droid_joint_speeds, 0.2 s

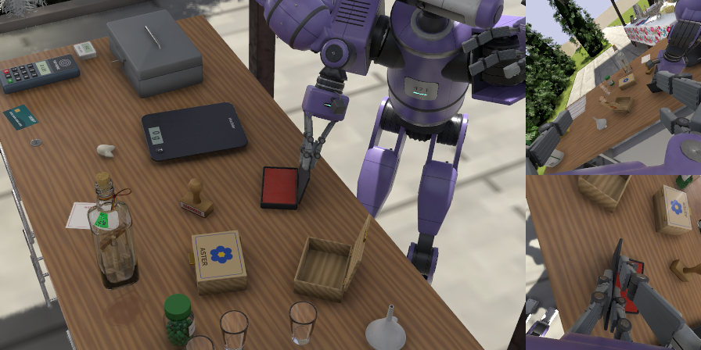R joints -3 132 47 138 -95 64 63, 489 -179 1109, 54 -6 -84, 28 -93 24, 4. L joints 130 132 -55 141 -46 39 -17, 397 149 1385, 67 -69 -28, -74 -57 -36, 128. Torso joints 426. Camera 1753 158 2231, -70 -25 -67, -35 94 1

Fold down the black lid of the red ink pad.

[0.00, 0.00, 0.00, 0.00, 0.00, 0.00, 0.00, 1.00, 0.00, 0.00, 0.00, 0.00, 0.00, 0.00, 0.00, 0.00, 0.000]
